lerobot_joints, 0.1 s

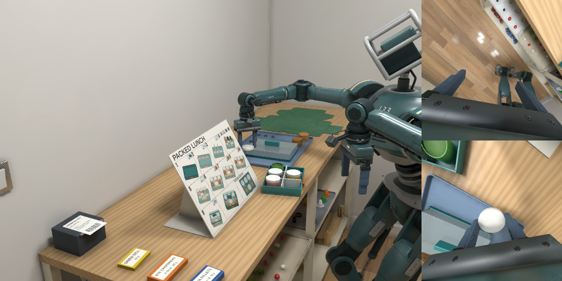R joints 90 56 -89 81 -89 90 -74, 519 -355 91, -1 3 -100, 98 17 0, 55. L joints 110 77 -85 122 -72 108 -132, 337 328 220, 0 0 -100, 0 -100 0, 110. Torso joints 383. Base. Camera 841 1389 751, -8 -94 -34, -99 10 -3
{"right_j1.pos": 89.6, "right_j2.pos": 55.6, "right_j3.pos": -89.3, "right_j4.pos": 81.2, "right_j5.pos": -88.5, "right_j6.pos": 89.9, "right_j7.pos": -74.4, "right_grip.pos": 50, "left_j1.pos": 110.0, "left_j2.pos": 77.1, "left_j3.pos": -85.2, "left_j4.pos": 122.2, "left_j5.pos": -72.5, "left_j6.pos": 107.7, "left_j7.pos": -131.9, "left_grip.pos": 100, "t1.pos": 383.4, "forward.pos": 0.0, "left.pos": 0.0, "turn_left.pos": 0.0}

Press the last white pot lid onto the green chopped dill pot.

{"right_j1.pos": 88.6, "right_j2.pos": 57.5, "right_j3.pos": -88.4, "right_j4.pos": 92.6, "right_j5.pos": -87.3, "right_j6.pos": 89.2, "right_j7.pos": -64.9, "right_grip.pos": 41, "left_j1.pos": 110.1, "left_j2.pos": 77.1, "left_j3.pos": -85.2, "left_j4.pos": 122.2, "left_j5.pos": -72.5, "left_j6.pos": 107.7, "left_j7.pos": -131.9, "left_grip.pos": 100, "t1.pos": 383.4, "forward.pos": -0.1, "left.pos": 0.0, "turn_left.pos": 0.0}
